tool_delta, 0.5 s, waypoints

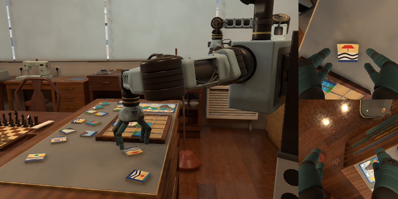R 380 132 1460, 0 100 0, -64 0 -77, 112, tips 19 -66 131, 19 66 131, -19 66 131, -19 -66 131. L -66 343 841, 0 100 0, -90 0 -43, 75, tips 19 46 131, 19 -46 131, -19 -45 131, -19 46 131. Base. Camera 397, 0 22 97, 100 2 0

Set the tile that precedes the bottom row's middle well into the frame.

R500500500500500500500 L500499529499501500483t500492500i500510500m500510500r500490500 B500500500
